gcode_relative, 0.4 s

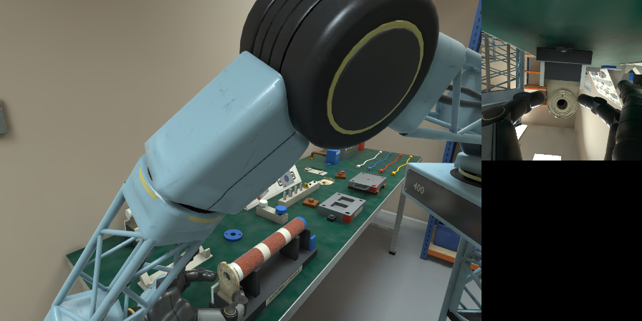R 596 53 85, -66 -72 -21, 74 -67 -3, 58, tips 0 -43 166, 30 107 170, 0 39 168, -30 107 170. Base. Camera 542 486 482, 4 -96 -28, -100 -4 0

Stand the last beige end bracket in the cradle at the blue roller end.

G91 G1 X23.2 Y12.0 Z26.3 A1.8 B0.3 C-1.0 S59.5
M100 (index) 0.0 11.9 -9.4
M100 (middle) 0.0 0.3 0.9
M100 (ring) 0.0 12.2 -9.7
